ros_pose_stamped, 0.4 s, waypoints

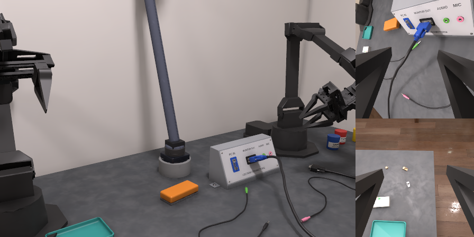R 263 -466 320, 78 5 -62, 8 -100 2, 66. L 263 264 185, -45 -68 -58, -17 70 -69, 48. Camera 818 -562 452, -79 55 -27, 57 82 1
right_pose: {position: {x: 0.2633, y: -0.4659, z: 0.3202}, orientation: {x: -0.900, y: -0.039, z: -0.434, w: 0.009}}
right_gripper: {position: 0.0660}
left_pose: {position: {x: 0.2634, y: 0.2645, z: 0.1853}, orientation: {x: -0.010, y: -0.889, z: 0.385, w: 0.247}}
left_gripper: {position: 0.0480}

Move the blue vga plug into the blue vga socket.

right_pose: {position: {x: 0.2632, y: -0.4659, z: 0.3201}, orientation: {x: -0.900, y: -0.039, z: -0.434, w: 0.009}}
left_pose: {position: {x: 0.2407, y: 0.2431, z: 0.1417}, orientation: {x: -0.268, y: -0.806, z: 0.467, w: 0.246}}
